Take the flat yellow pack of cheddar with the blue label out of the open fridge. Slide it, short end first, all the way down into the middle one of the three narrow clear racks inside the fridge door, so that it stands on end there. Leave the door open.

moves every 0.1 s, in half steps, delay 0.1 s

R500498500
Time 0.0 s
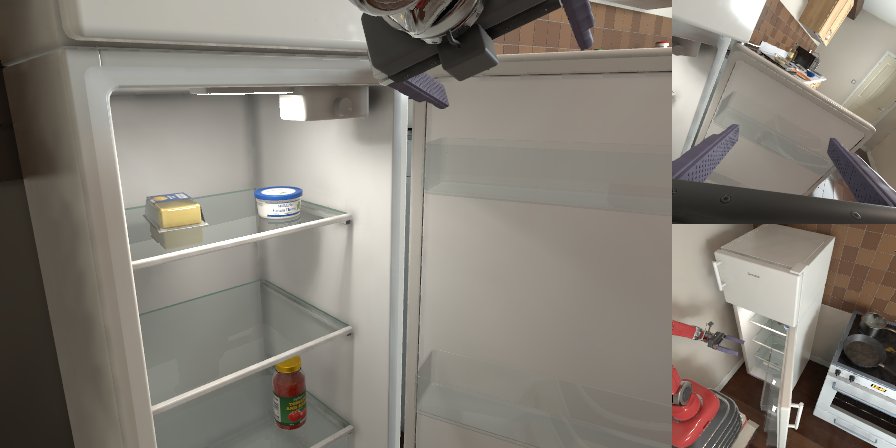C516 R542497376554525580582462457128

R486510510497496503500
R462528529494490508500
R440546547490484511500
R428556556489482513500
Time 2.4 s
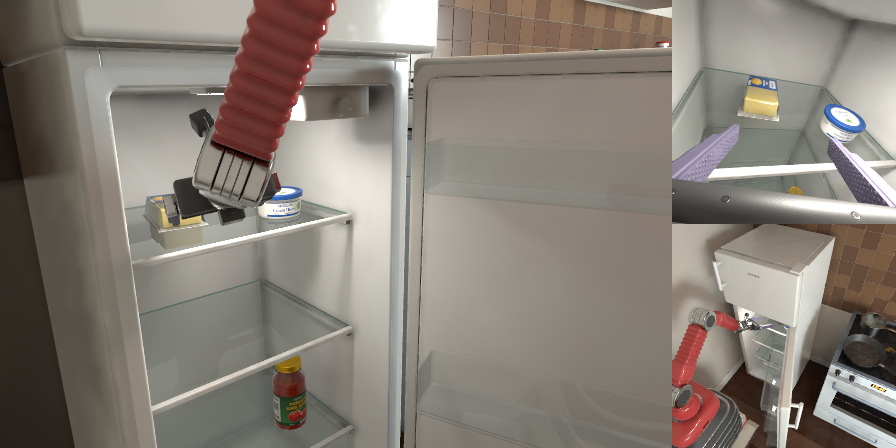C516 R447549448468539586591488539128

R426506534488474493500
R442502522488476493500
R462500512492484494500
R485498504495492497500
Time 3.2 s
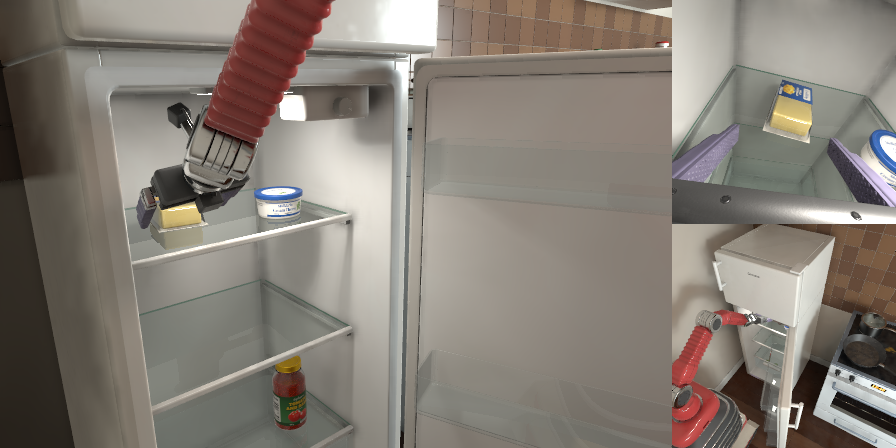C516 R432551455455549575581488557128

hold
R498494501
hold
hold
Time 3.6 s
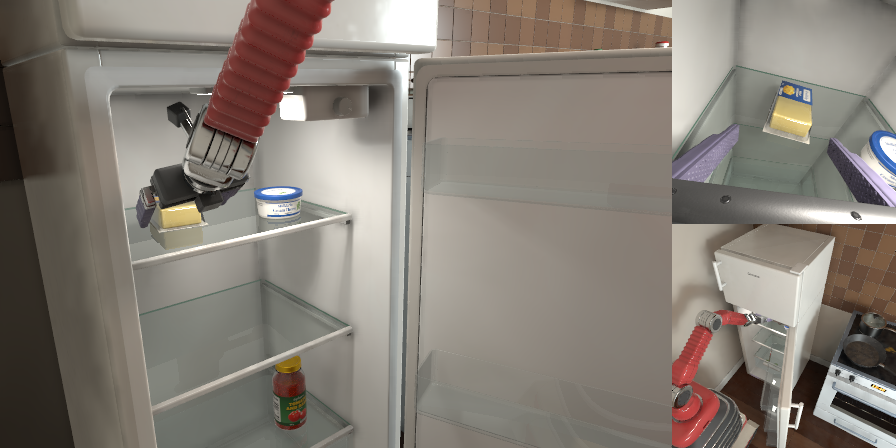C516 R432551456455549575581488557128

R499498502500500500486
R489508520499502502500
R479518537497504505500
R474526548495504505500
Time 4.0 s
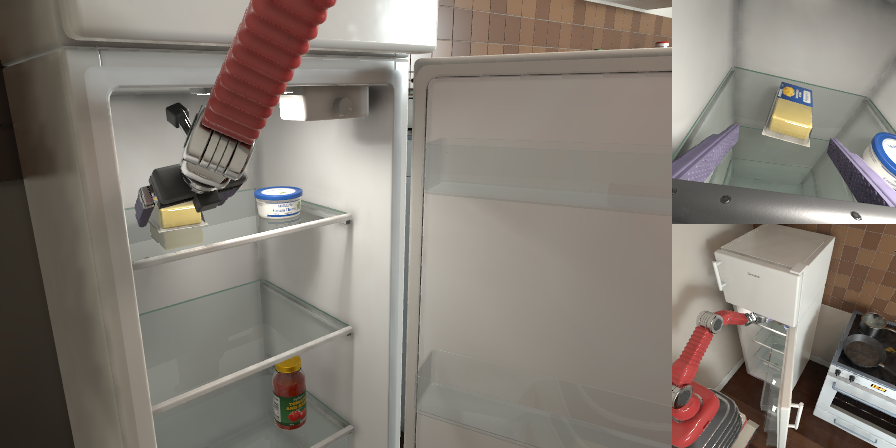C516 R430552458455549575582489556128

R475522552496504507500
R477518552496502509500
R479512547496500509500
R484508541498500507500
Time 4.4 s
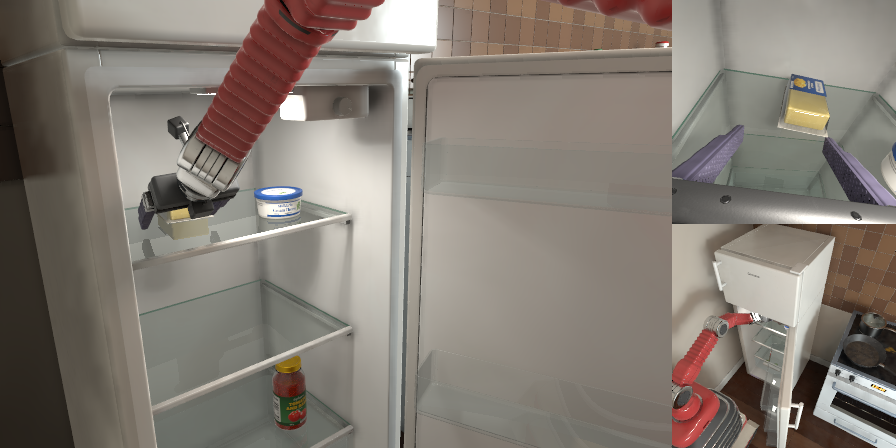C516 R425557468454549574584495555114

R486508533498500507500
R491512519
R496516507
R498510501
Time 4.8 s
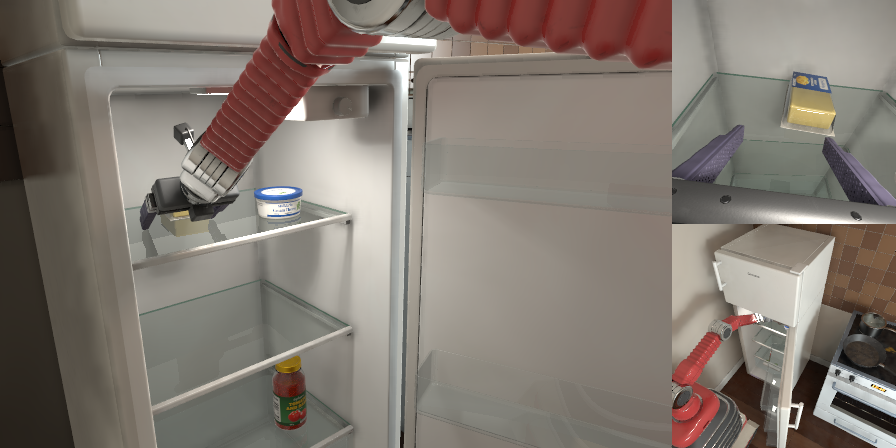C516 R423560475452549573584500555114

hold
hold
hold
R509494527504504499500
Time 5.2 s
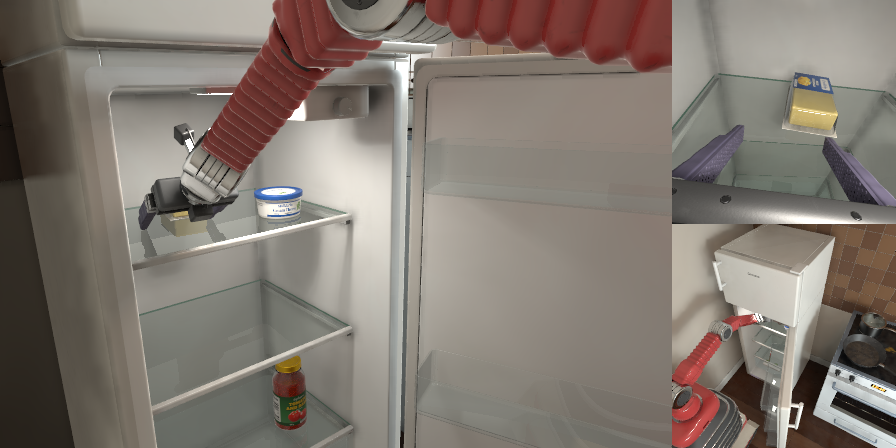C516 R422560475451548573583501555114

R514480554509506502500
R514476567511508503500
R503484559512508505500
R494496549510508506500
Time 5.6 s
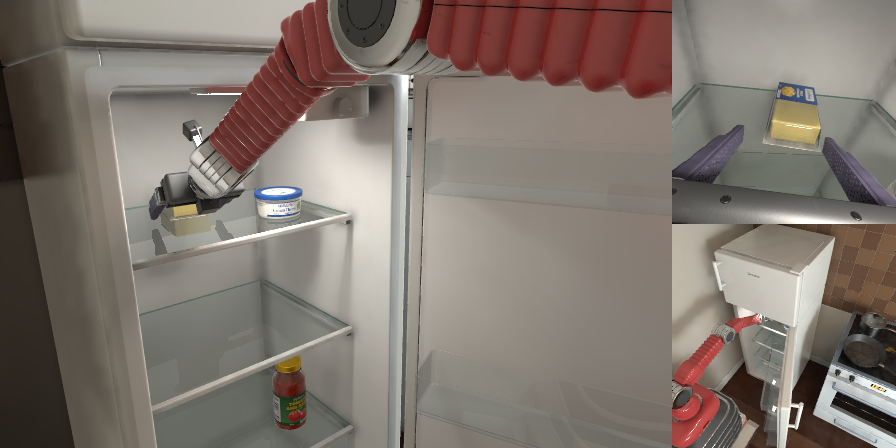C516 R424557485453543577585499552114

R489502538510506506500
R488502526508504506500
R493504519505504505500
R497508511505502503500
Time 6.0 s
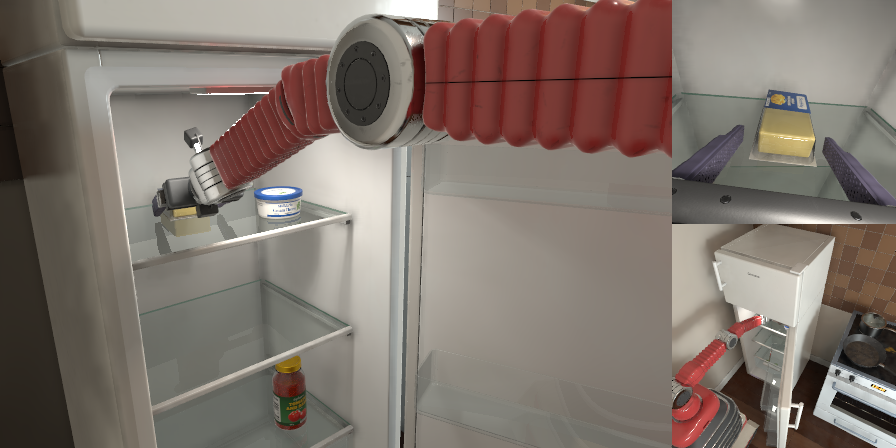C516 R422558493455537581587500549114

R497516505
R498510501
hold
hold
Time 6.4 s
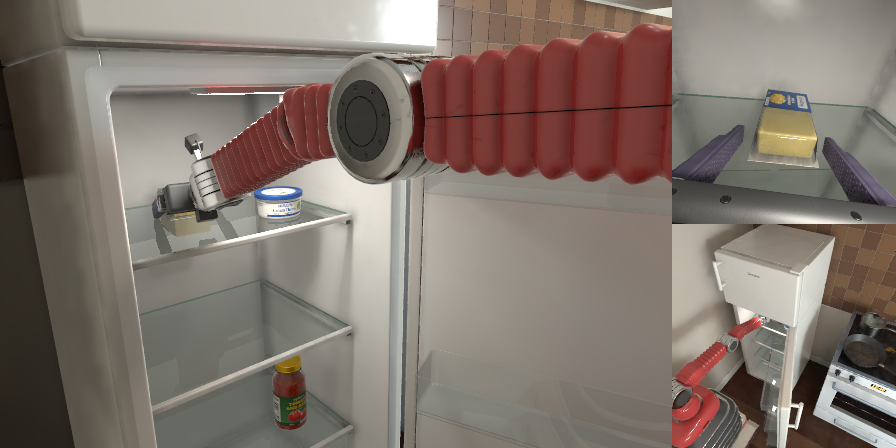C516 R422560494454535582587500549114

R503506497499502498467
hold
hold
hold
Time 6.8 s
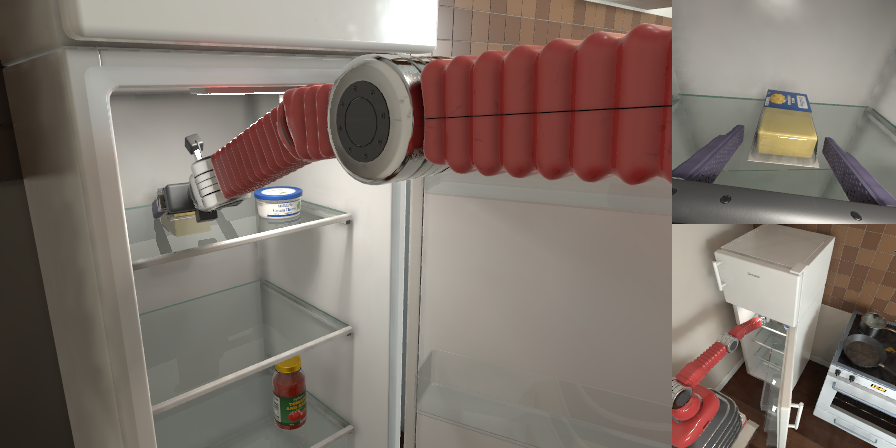C516 R422560494454535582587501549114

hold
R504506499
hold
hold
